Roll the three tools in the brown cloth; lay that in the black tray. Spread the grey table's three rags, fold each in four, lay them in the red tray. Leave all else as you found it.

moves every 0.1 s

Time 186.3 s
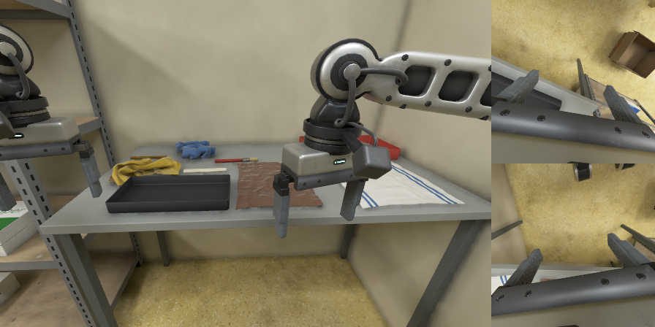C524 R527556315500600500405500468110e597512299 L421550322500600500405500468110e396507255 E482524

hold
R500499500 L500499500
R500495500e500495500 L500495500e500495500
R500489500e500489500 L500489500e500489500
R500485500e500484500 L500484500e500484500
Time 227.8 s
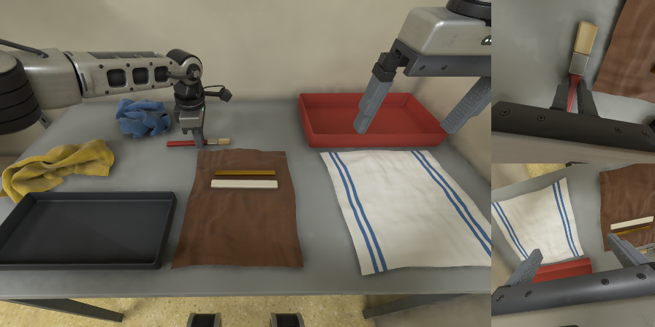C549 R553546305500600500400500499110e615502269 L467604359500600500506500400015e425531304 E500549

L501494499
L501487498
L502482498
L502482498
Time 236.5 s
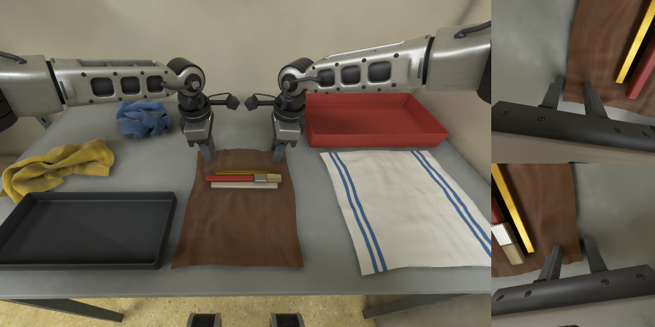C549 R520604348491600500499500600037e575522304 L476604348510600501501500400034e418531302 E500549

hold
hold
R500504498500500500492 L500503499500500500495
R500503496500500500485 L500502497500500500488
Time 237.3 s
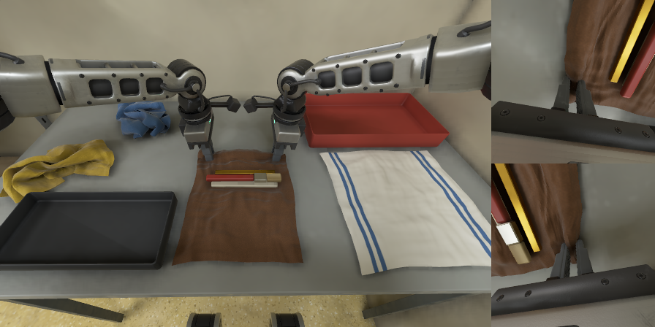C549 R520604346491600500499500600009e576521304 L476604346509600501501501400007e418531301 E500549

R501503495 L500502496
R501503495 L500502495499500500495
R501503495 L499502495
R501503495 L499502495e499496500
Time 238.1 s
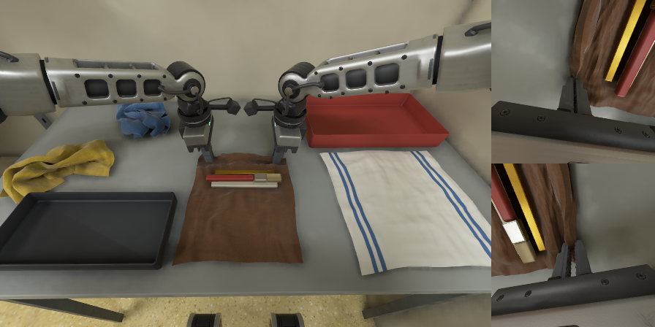C549 R520604344491600501499499600002e577520303 L476604344509600500501500400002e417530301 E500549

hold
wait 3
R501501499 L500499498501500500500
R501497499501500500500 L500496498
R500493499 L499492498502500500500
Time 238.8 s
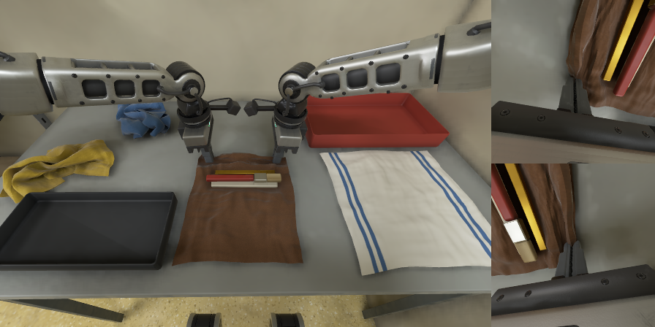C549 R520604343491600501499499600002e578520303 L476603344509600501501501400002e416529300 E500549

R500490499502500500500 L499489498503500500500
R500488498503500500500 L500489498503500500500
R500488498504500500500 L500489498503500500500
R500490498504500500500 L500490497503500500500
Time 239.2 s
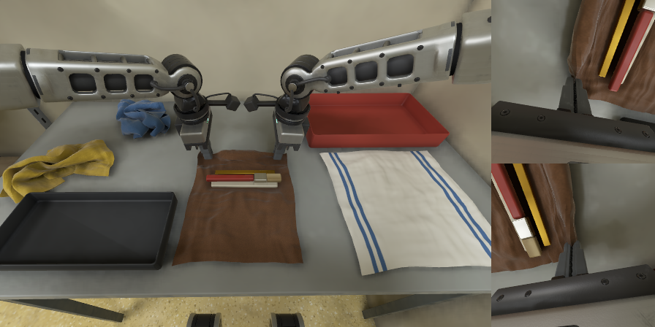C549 R520599343491599505499494600002e579516302 L476599343509599505501505400002e414527299 E500549

R500491498504500500500 L500491497504500500500
R501493497504500500500 L500493495505500500500
R501493495505501500500 L500493494505500500500
R500494492506500500500 L500493492506500500500
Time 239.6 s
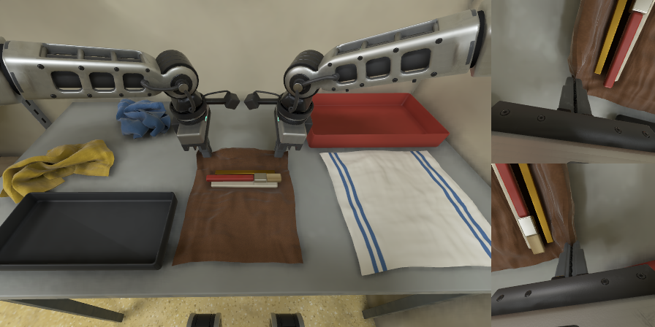C549 R520596341491599512499488599002e582513300 L476595341509599512501512401002e411524298 E500549

R500494491508500500500 L500494490507500501500
R500495489508500500500e503485494 L500495489508500501500
R500495488508500500500e502485494 L500496489509500500500
R500496488508500499500 L499497489509500500500
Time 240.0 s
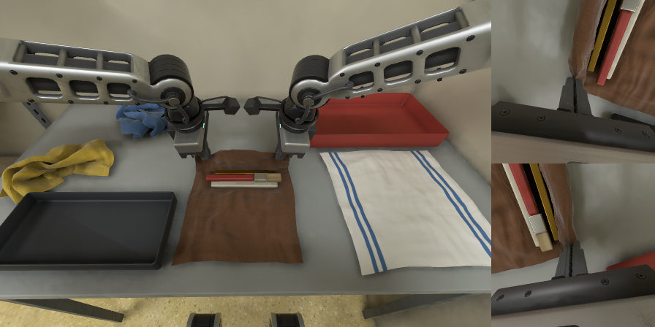C549 R520593337491597523499477597002e584507298 L476593336508597524501524403002e407521296 E500549

R501498489509500500500 L499498490508500500500
R501500490509500500500 L500499490508500500500
R501501491508500500500e505502498 L500501490508500500500
R500501491508500500500e506506500 L500502491509500500500e498498497
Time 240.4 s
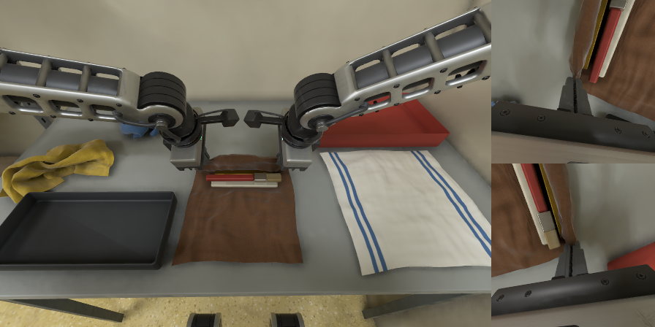C549 R520593332491593536499464593002e585505296 L476592332509593536501536407002e404521294 E500549

R500501491508500500500e506507500 L500502491509500500500
R500502491509500500500 L500501491508500500500
R500503491509500500500 L500502491508500500500
R501503491508500500500 L500503492508500501500
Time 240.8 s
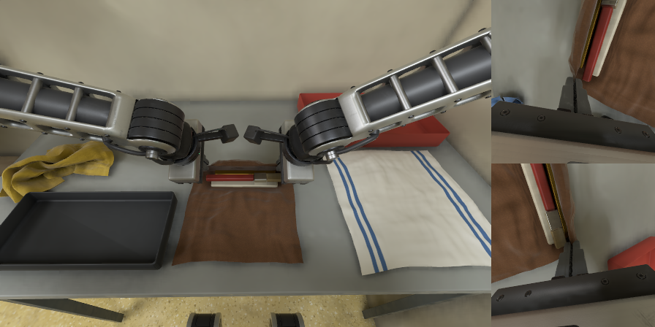C549 R520593329491588547499452588002e587507297 L476593328509588547501547412002e403521293 E500549

R500502492507500500500 L500503492507499501500
R500503493506500499500 L500503492507500500500
R500504492506500499500 L500503492506500500500
R500505492506500500500 L499505492506500500500
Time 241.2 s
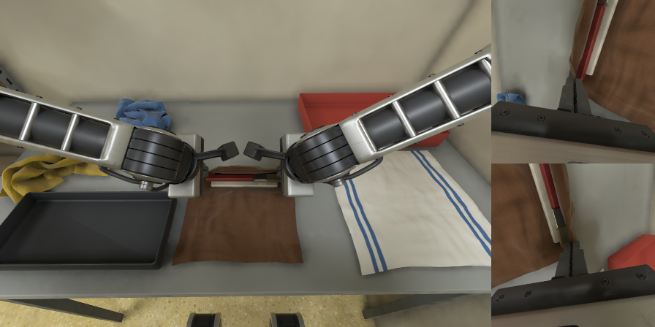C549 R520595325491583555499444583002e586510298 L476594325508583556501556417002e404524294 E500549

R500505492506500500500 L500505492506500500500
R500505493505500500500 L500505493505500500500
R500504494504500500500 L500505494504500500500
R500504494504500500500e495504504 L500504495504500500500
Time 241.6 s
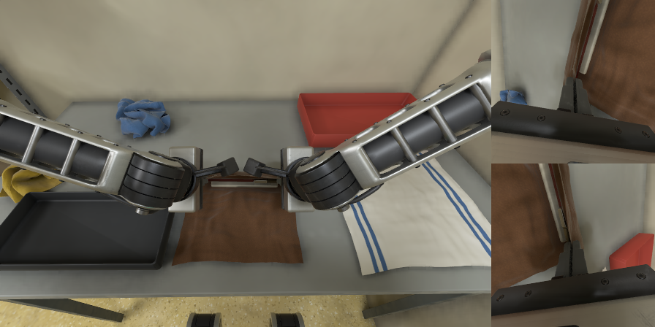C549 R520596322491578562499438579002e585514299 L476596322508578562501562422002e404527294 E500549

R500503495503500500500 L500503495503500500500
hold
L500501499
hold
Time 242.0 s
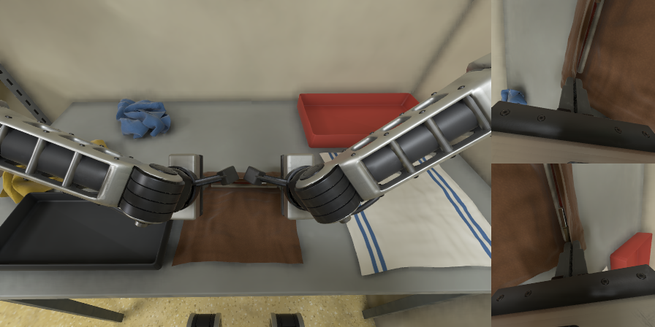C549 R520598321491577564499436577002e583515300 L476598321508576564501564423002e405529295 E500549

hold
R500502498 L500501498
R500503496 L500503497
R501503495 L500503496
R501503496 L500503496
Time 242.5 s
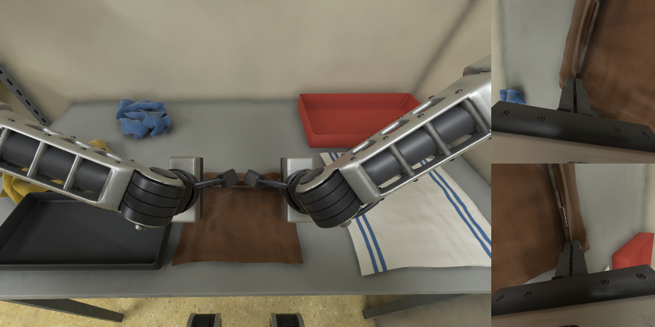C549 R520599320490577564499436577002e583516300 L476598320508576564501564423002e405530295 E500549

hold
hold
hold
R499500500501500500509 L499500500500500500510
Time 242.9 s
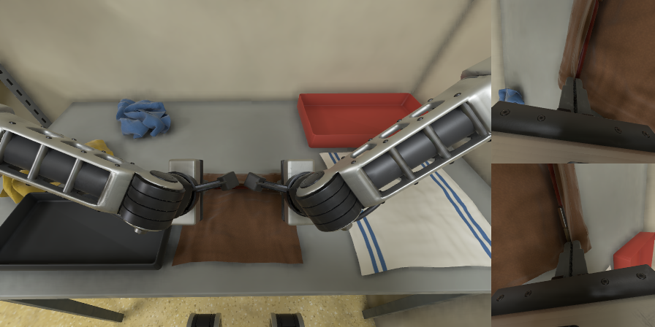C549 R520599319491577564499436577002e583516301 L476599319508576564501564423002e405530295 E500549

R499499500501500500520 L498500500500500500520
R499499500
R499499500500501500503 L499498499
R499497498499501500500 L500497497
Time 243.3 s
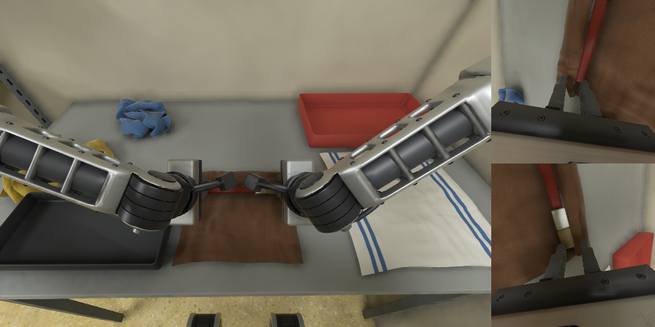C549 R520599319491576564499435576025e582517301 L475599319508576564501564423022e404530294 E500549

R499495495498500500500 L500495495498500500504
R500492491496500500500 L500492491496500500500
R500491487495500500503 L500490487495500500500e501489499
R500491485494500500500 L500491485495500500500
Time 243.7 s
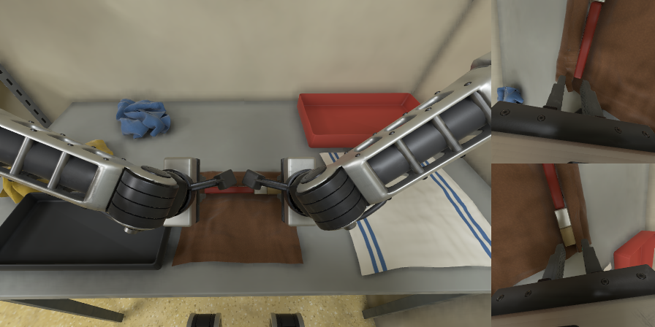C549 R520596315491579560499439579028e583514300 L475596315509579560501560420026e404527294 E500549

R500492484493500500500 L500492485494500500504
R500493484493500500500e502488496 L500493485493500500500
R500494484492500500504 L500494484492500500500
R500495483491500500500 L500495483490500500500
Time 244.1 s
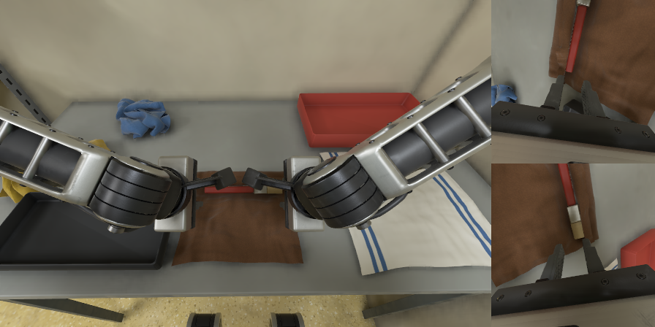C549 R520592309491585552499448585032e584509298 L475592308509585552501552415030e403524293 E500549

R500495482490500500500 L501495482489500500504
R500496481489500500500 L501496481489500500500
R500496481488500500503 L500496481489500500500
R500496482488500500500 L500496482488500500500
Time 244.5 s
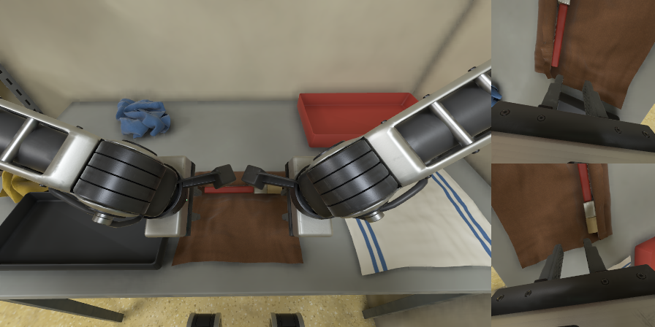C549 R520590301491592538499462593035e587506296 L476590300509592538501538407034e402521292 E500549

R500497482488500500500 L500497482488500500500
R500498483489500500500e503495496 L500498483489500500500e499494499
R500499484490500500500 L500500483490500500503
R500501484491500500500 L500501484491500500500
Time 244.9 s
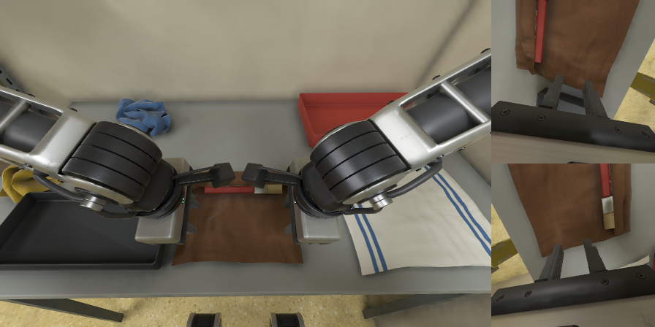C549 R520589293491597522499478597035e588504295 L476589293509597522501522403037e401519292 E500549

R500504485491500500500 L500503485491500500500
R500507485491500500500 L500506485491500500500
R500508486492500500500 L500509486492500500500
R500509486492500500500 L500510486492500500500
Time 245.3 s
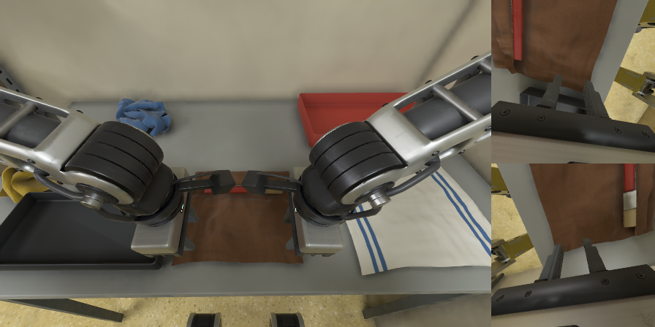C549 R520592287491599510499490599035e589507295 L476592287509599510501510401037e401521292 E500549

R500510487493500500500 L500510487493500500500
R500509489494500500500 L500508489494500500500
R501507491495500500500 L500507492495500500500
L500504496
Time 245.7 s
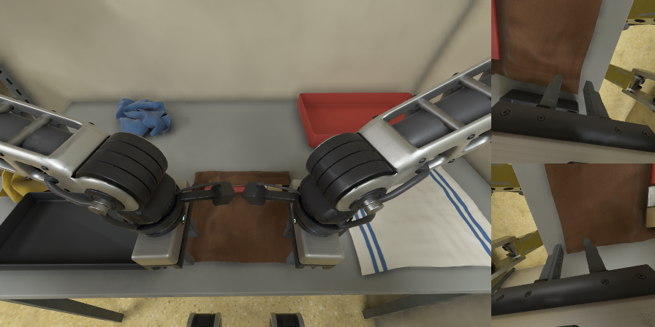C549 R520595282491600501499499600035e589510297 L476595282509600501501501400037e401524292 E500549

R500501499
hold
hold
R500498508500500501497 L501498507500500499495
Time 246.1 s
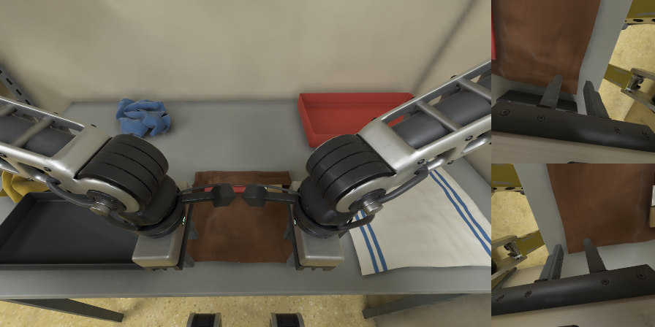C549 R520596282491600500499500600035e589511297 L476595282509600500501500400037e401525292 E500549

R499497515500500501491e505496497 L501496515500500499489
R498495521500500502500e505496496 L502495522500500498500
R498495524500499502494e506498496 L502495524500500498494
R498494527500500503500 L502494526500500497500
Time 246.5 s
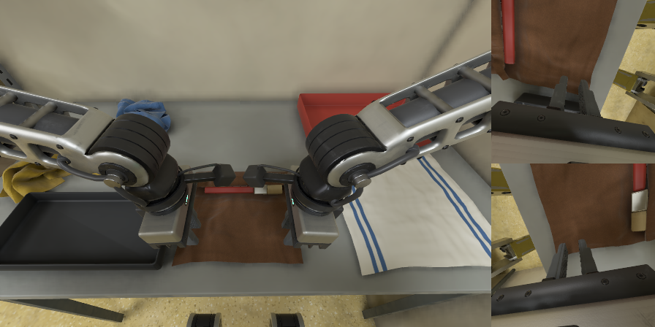C549 R519594290489599500499500600020e591510295 L476594290511599500501500400020e400524291 E500549

R498494528500500503495 L502494528500500497495
R497496527500500503500 L503496528500500497500
R497498526500500502497 L503498527500500498496
R498499526500500502500 L503499525500500498500e503498502
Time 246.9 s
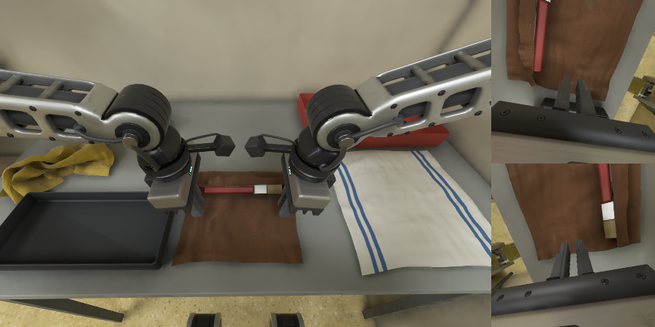C549 R518592302485599500499500600012e593511294 L477592301515599500501500400011e399524290 E500549

R497500525500500503497 L503500524500500497500
R497501525500500503500 L503501525501500497500
R497501526501500503500 L504501526501500497497
R496502526501500503500 L504502526500500497500
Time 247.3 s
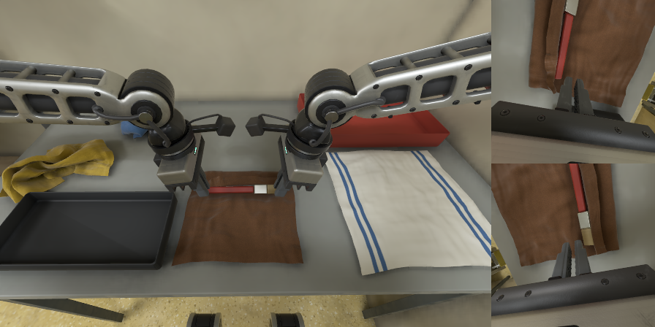C549 R517592312481598500499500600008e593514295 L479592312519598500501500400006e400524291 E500549

R496502525500500504500e497505503 L504502526500500496500
R496502525500500504500 L504502525500500496500
R497502523500500503492 L503502523501500497494
R497502521500500503500 L503502521500500498500
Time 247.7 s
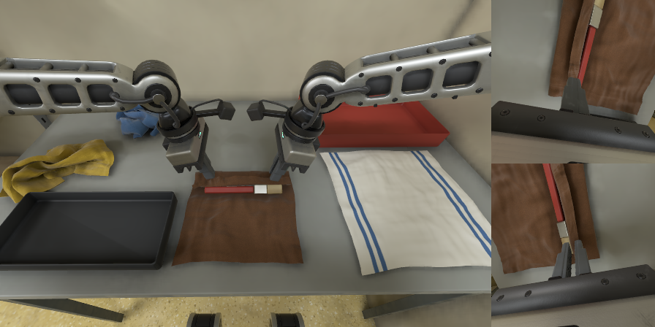C549 R515593323476597499499500600004e592517296 L480593322524597500501500400000e402527293 E500549

R497502519 L503502520500500498500
R497502516500500502500 L503501517500500498500
R498501513 L502501513501500498500
R499500508501500501500 L501501507
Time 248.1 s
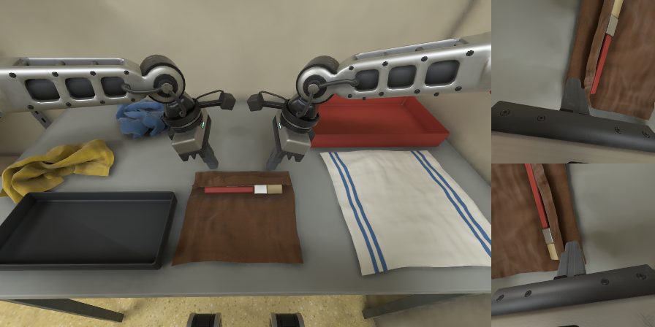C549 R514594330473596499499500600000e590519298 L481594330527596500501500400000e405529295 E500549

R500500503
hold
hold
hold
R500503500 L500503500
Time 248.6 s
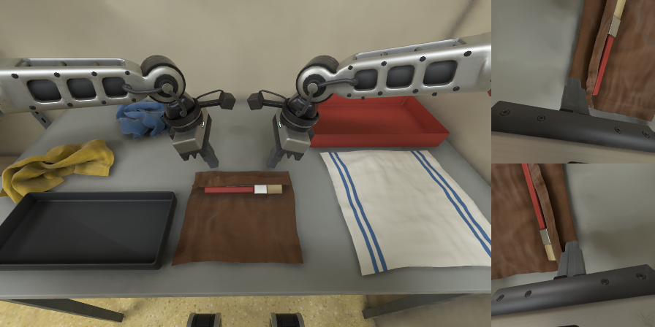C549 R514594331473596500499500600000e590519298 L482594330527596501501500400000e405529295 E500549

R500507499 L500507499
R500510498 L500510499
R500511498 L500511498
R499509498 L500509498
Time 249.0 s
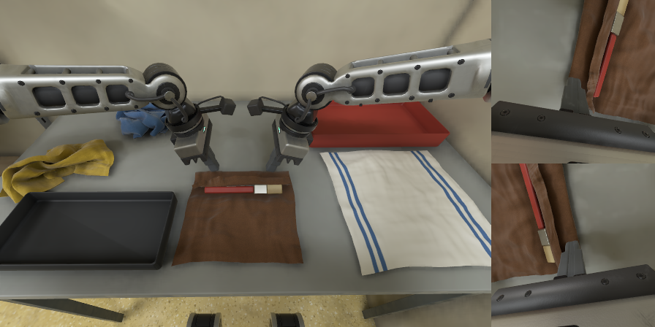C549 R514598330473596500499500600000e590521298 L482597330527596501501501400000e405530295 E500549

R499507498 L500507498
R500503497 L500503497
R501501495 L500501495
R501499494 L500499493
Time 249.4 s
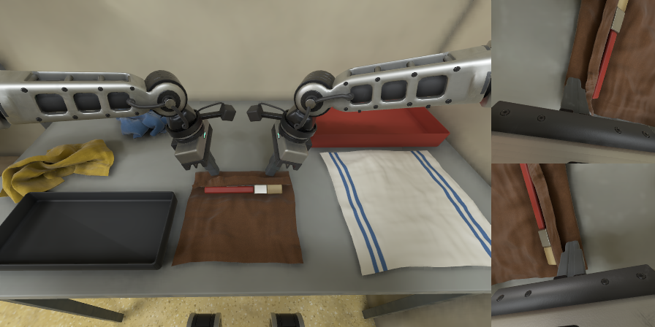C549 R514599329473596500499500600000e590522298 L481599328527596501501500400000e404531294 E500549

R500499493 L501499492
R500499492 L500499492
R500499492 L500499492e496495498
R500499493e503496498 L500498493
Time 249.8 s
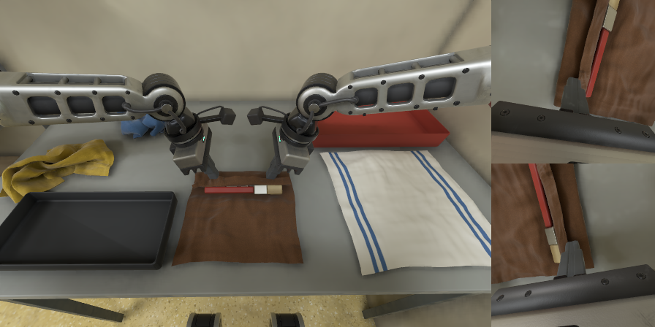C549 R514599325473596500499500600000e591521298 L482599325528596501501501400000e403530294 E500549

R500498494502500500500e502493498 L500498494501500500500
R500497493503500500500 L500498494503500500500
R500497493504500500500 L500497493505500500500
R500499493506500500500 L500498493506500500500
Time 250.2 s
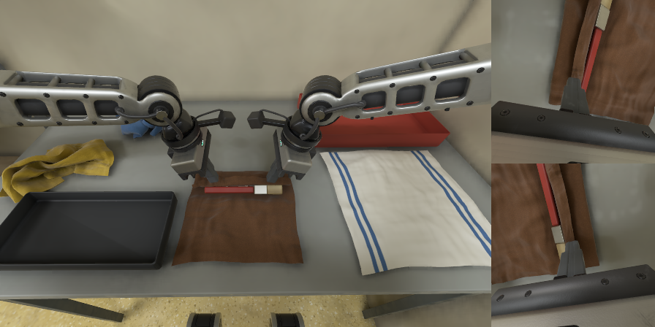C549 R514598323473596504499496600000e592519297 L482598322527596505501505400000e402529293 E500549

R500499492507500500500 L500499492507500500500
R500499491508500500500 L499500491508500500500
R500500491509500500500 L500500491509500500500
R500501492510500500500 L500501492510500500500
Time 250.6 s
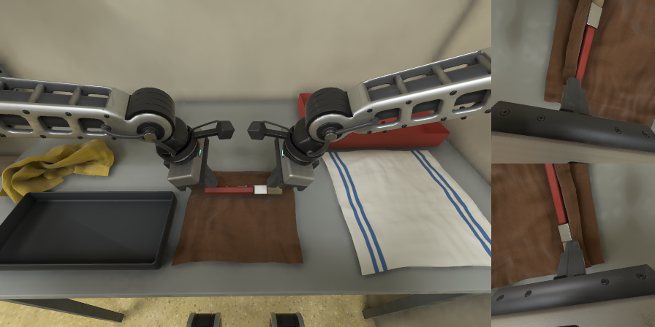C549 R514598319473595515499484599000e594516295 L482597319527595516501516401000e399528291 E500549

R500502492511500500500 L500502492510500500500
R500503492510500500500 L500503491509500500500
R500503491507500500500e501501500 L500503491508500500500
R500501489e500499500 L500501489503500500500
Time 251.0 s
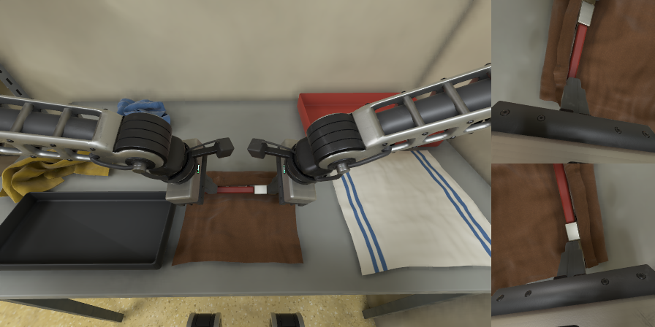C549 R514599315472592528499470596000e594517295 L482598315527592529501530405000e397530289 E500549

R500499487499500500500e502498499 L500499487499500500500
R500498487497500500500e502498499 L500498487497500500500
R500497489496500500500e501497499 L500498489496500500500
R500498493 L500498493
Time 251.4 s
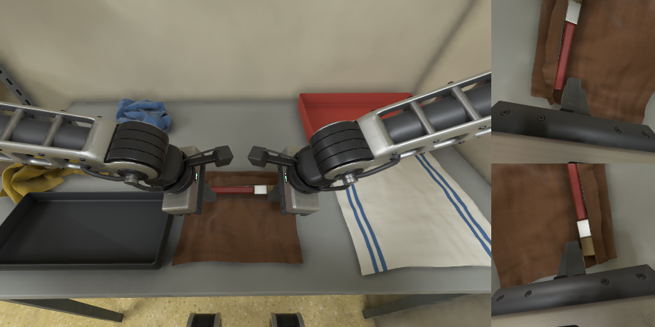C549 R514598310472593526499473596000e595516295 L482598310528593526501527404000e397530289 E500549

hold
hold
hold
R500496504497500499510 L500496504497500501510
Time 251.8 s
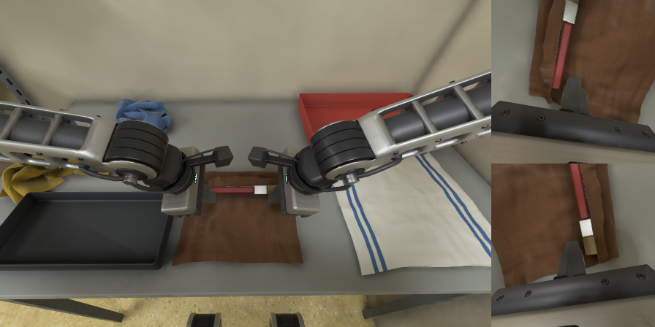C549 R514598310473593524499474597000e595516295 L482598309527593525501526403000e397530289 E500549

R500492508494500498515 L500492508494500502515
R500490511492501498500 L500490511492500503500
R500492511491501498506 L500492511491499502506
R499495511489500499500 L501495512490499501500
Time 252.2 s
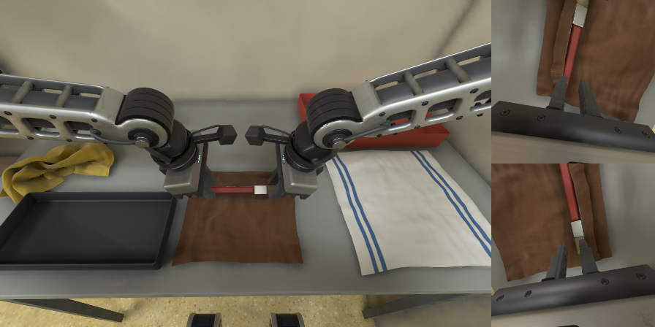C549 R514594314475596513499486599021e593513295 L482594314524596514501514401021e399526291 E500549

R499499512488500499506 L500499512488500500506
R500501513487500500500 L500501513487500500500
R500502514487500500504 L500502513487500500504
R500502514487500500500 L500502513487500500500
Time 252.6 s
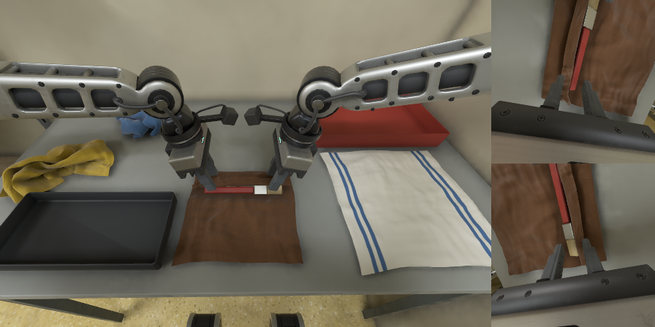C549 R514595320476597495499505600031e591516297 L482594319524597495501495400031e403527293 E500549

R500501512487500500503 L500502513487500500503
R500501510489500500500 L500501511489500500500
R500501508492500500500 L500501508491500500500
R500501505495500500500
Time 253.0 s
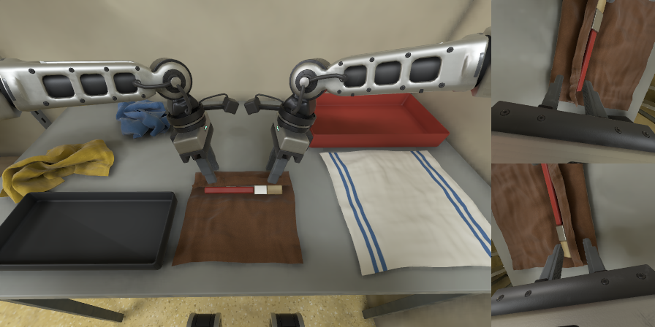C549 R514595324476595480499520598034e587521299 L482595323524595480501479402034e408530296 E500549

L500500502
hold
hold
R500502500 L500503500
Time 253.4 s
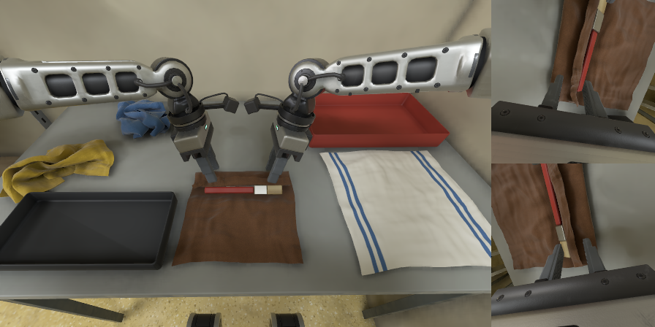C549 R514595324476595479499521598034e586521300 L482595324524595480501480402034e408530297 E500549

R500505499 L500505499e501499501
R500507499 L500507499
R500507499 L500507499
R500507499 L500507499
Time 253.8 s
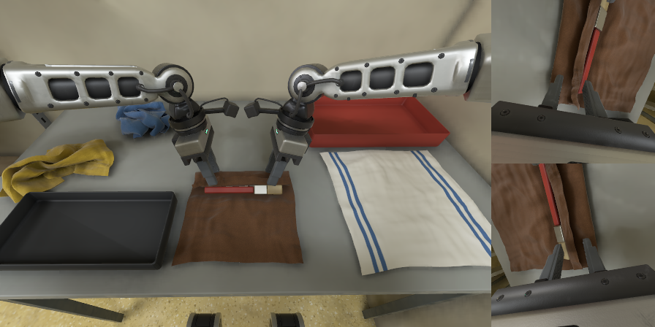C549 R514598324476595479499521598034e586522300 L482597323524595480501480402034e408530297 E500549

R500506499 L500506499
hold
R500501500 L500501500
hold
hold
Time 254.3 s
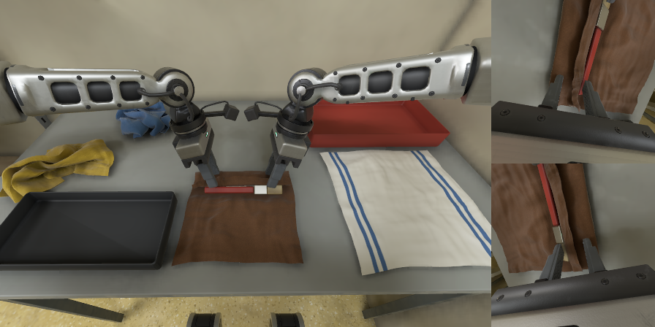C549 R514599323476595479499521598034e586523300 L482599323524595481501480402034e408531297 E500549

R500500498500500500492 L500500498500500500492
R500499495e501495499 L500499495
R500498494502500500492 L500499493502500500492
R500498493504500500500 L500498493504500500500
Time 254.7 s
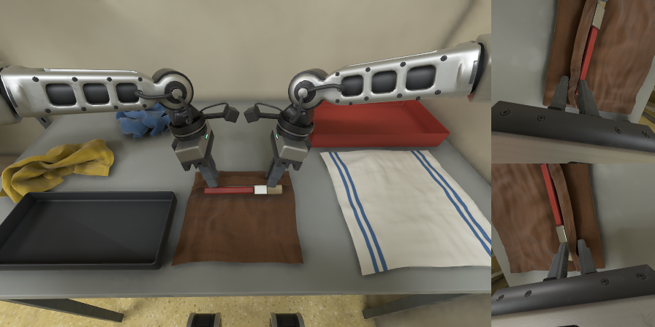C549 R514599321476595481499519598018e587521300 L482598321524595482501482402018e407530296 E500549

R501498494505500500492 L499498494504500500492
R500498496505500500500 L500499496504500500500
R500499498503500500496 L500500498503500500496
hold
